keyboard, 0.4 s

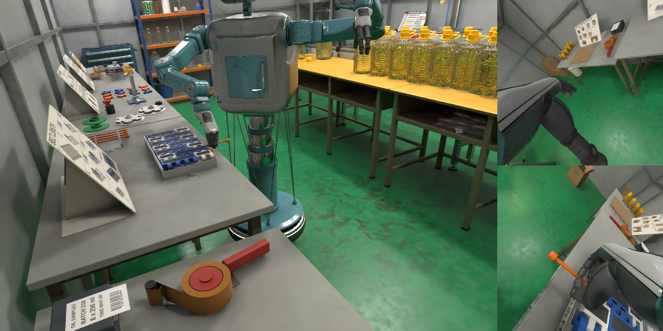R -179 481 1186, -12 98 14, 37 18 -91, 0, tips 18 36 106, 19 53 108, 7 44 68. L 374 176 1232, 0 100 0, 10 0 99, 96, tips 15 26 116, 21 -120 116, 4 -119 117. Base. Camera 1365, -3 43 90, 100 8 0

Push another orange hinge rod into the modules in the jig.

R> a2 s1
